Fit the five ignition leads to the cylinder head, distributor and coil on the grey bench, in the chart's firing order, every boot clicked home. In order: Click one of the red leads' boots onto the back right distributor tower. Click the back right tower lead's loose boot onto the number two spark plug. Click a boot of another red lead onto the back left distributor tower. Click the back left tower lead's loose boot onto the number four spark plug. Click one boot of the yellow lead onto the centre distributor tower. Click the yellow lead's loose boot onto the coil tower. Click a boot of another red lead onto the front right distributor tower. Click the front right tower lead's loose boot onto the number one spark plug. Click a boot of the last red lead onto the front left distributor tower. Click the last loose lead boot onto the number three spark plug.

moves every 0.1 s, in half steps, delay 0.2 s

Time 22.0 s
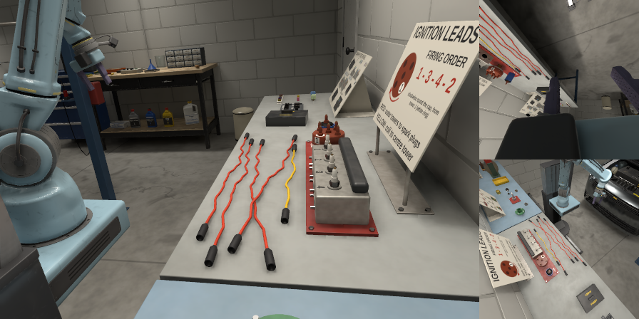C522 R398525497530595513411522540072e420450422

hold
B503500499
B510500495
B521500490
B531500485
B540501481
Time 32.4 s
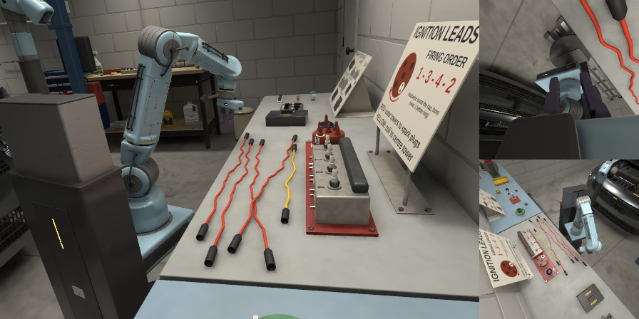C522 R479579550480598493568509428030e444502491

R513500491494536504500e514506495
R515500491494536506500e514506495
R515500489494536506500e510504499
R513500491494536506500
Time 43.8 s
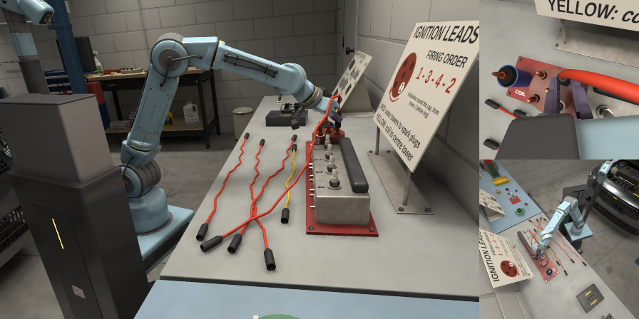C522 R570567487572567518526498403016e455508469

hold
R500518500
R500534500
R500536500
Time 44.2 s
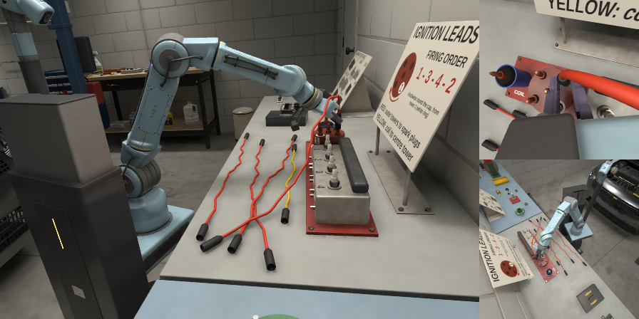C522 R570567487572567518526498403016e456508469

R500534500
R500530500
hold
hold
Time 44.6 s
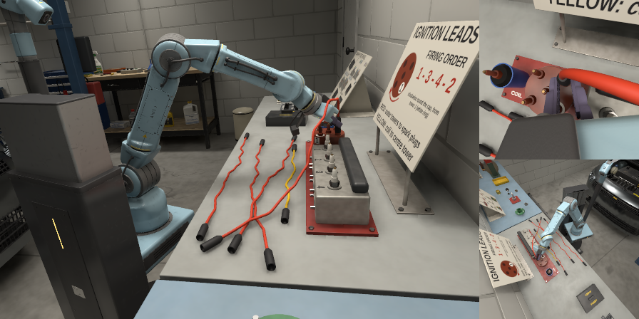C522 R569570487574565518526497403016e456509469

R500514500
R500500500
R500498500
hold
R500498500500500502500
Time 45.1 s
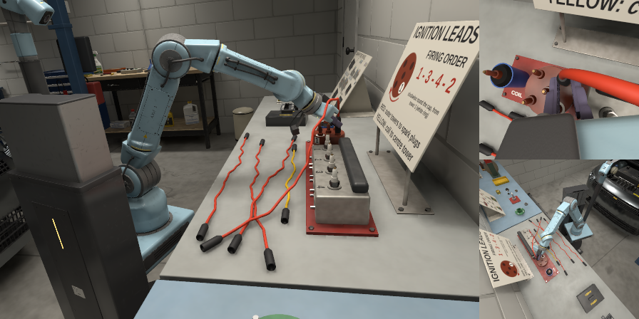C522 R570570487572567518526498403016e456509469

hold
hold
R500498500500500500510
hold
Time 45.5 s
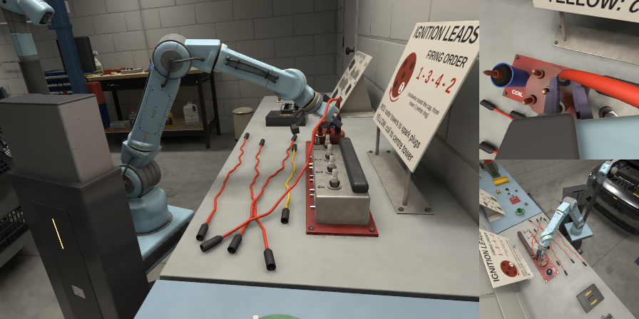C522 R570570487572568518526498403016e456509469

hold
hold
hold
hold
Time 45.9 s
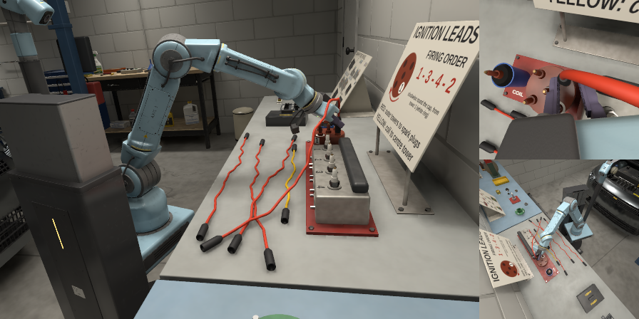C522 R570570487571568518526498403026e456509469

R474482494498500502503
R449466488498500504500
R427464478493496515500
R420482468486492527500
R417492457481492533500
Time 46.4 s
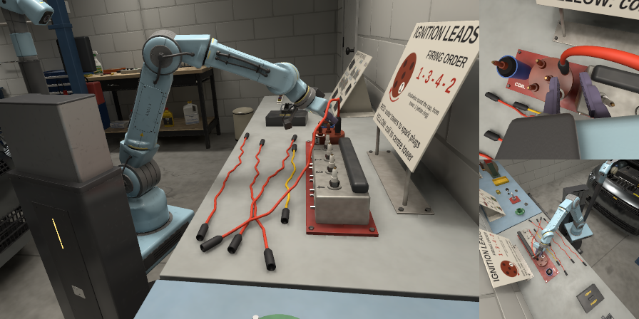C522 R560564485568572517527497404029e447504470

R422500448481492535500
R427508438483492535500e475492492
R429514432483490533500
R433520429481490533500
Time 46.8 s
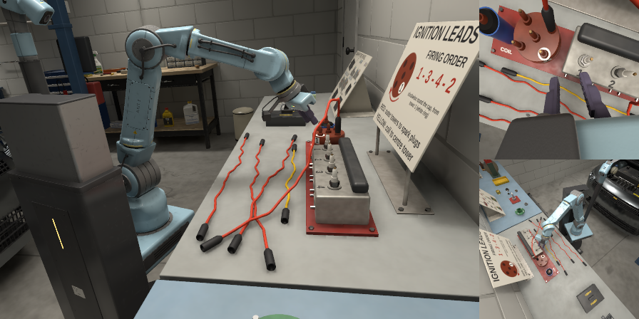C522 R541564472545589509535491407029e438501471

R433520429481492535500
R434518427483492535500
R434518425483492535500
R434518425481492533500
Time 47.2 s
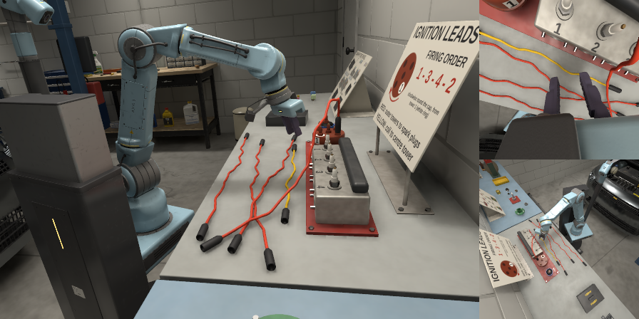C522 R526568457521598499544489411029e436501469

R434520425481490533500
R436520425481490535500
R438520423481492535500
R440520423481492535500e510506479
